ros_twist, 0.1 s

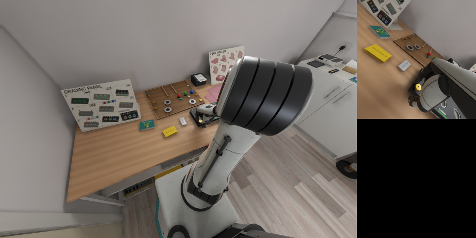R 412 -219 60, 1 1 -100, 99 14 1, 25, tips 21 35 177, 22 100 179, 9 62 105, -14 57 94, -31 55 85. Base. Camera 9 127 731, 58 -25 -78, -40 -92 0

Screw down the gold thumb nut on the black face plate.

twist: {linear: {x: 0.136, y: -0.062, z: -0.001}, angular: {x: 0.00, y: 0.00, z: 0.00}}
gripper: {position: 0.024}
thumb: {thumb_x: 0.000, thumb_y: 0.000, thumb_z: 0.000}
index: {index_x: 0.000, index_y: 0.000, index_z: 0.000}
middle: {middle_x: 0.000, middle_y: 0.000, middle_z: 0.000}
ring: {ring_x: 0.000, ring_y: 0.000, ring_z: 0.000}
little: {little_x: 0.000, little_y: 0.000, little_z: 0.000}
cmd_vel: {linear: {x: 0.000, y: 0.000}, angular: {z: 0.00}}
